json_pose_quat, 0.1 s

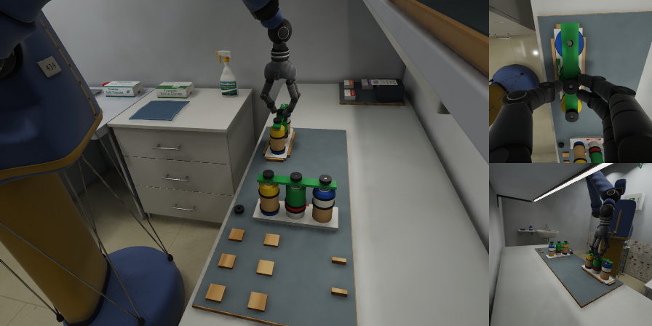R 814 57 165, -1 0 -100, 87 -49 0, 25, tips 0 -25 176, 15 22 178, -15 22 178. Camera 561 -896 600, 9 82 -56, 98 -16 -8
{"arm": {"position": [0.814, 0.057, 0.165], "rotation": [0.001, 0.864, 0.503, -0.004], "gripper": 0.025, "thumb": [0.000, -0.025, 0.176], "index": [0.015, 0.022, 0.178], "middle": [-0.015, 0.022, 0.178]}}

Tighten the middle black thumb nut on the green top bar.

{"arm": {"position": [0.815, 0.057, 0.165], "rotation": [0.004, 0.879, 0.477, -0.002], "gripper": 0.021, "thumb": [0.000, -0.026, 0.176], "index": [0.015, 0.017, 0.178], "middle": [-0.015, 0.017, 0.178]}}
